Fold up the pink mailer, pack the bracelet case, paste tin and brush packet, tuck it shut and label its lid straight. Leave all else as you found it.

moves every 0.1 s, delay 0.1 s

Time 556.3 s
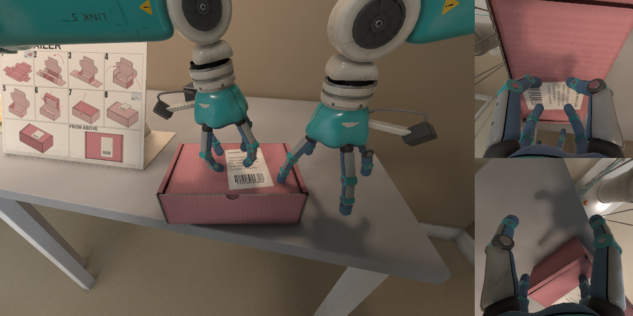C536 R537556314506600500400507494126t500428623i573500623m500573623r427500623e599483292 L499551323513599501423509564053t500533623i533500623m500466623r467500623e429494294 E500536

L513507508501499510500
Rm500499501 L504514503500500504500
L500510500500502501500
Rm500498501 L499504499500505500500
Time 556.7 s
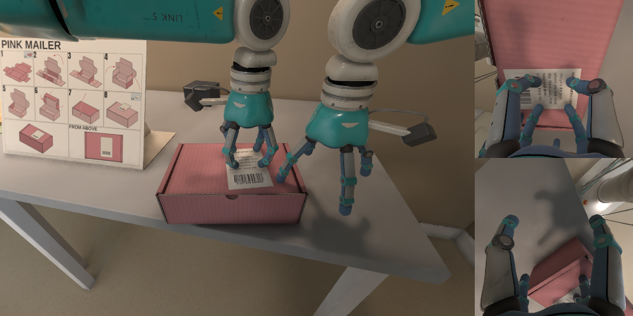C536 R537556314506600500400506494126t500428623i573500623m500573623r427500623e599483292 L504554327500600502422499563054t500533623i534500623m500466623r467500623e439493294 E500536

L499504499500506500500
L499504498500506501500
L498504498499507501500r498500501
L498504498499507501500m500500501
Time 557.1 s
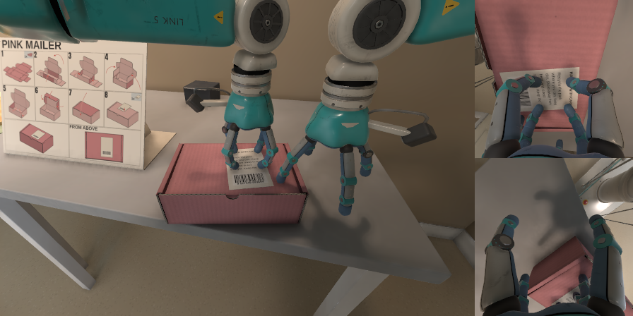C536 R537556314506600501400506494126t500428623i573500623m500573623r427500623e599483292 L504554327500600503427498569053t500533623i534500623m500467623r468500622e439493294 E500536

L499504498499507501500r498500501
L499504498500506501500
L499504498500504501500r497500501
Lm500499501
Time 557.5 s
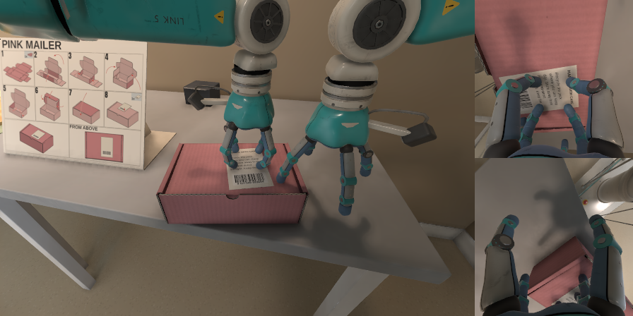C536 R537556314506600501400506494126t500428623i573500623m500573623r427500623e599483292 L504554327501600503434498575053t500533623i534500623m500467623r468500623e439492294 E500536

hold
Lm500498502r497500502
R500498500 L498503498r497500502
R500490500 L498496498r496500502
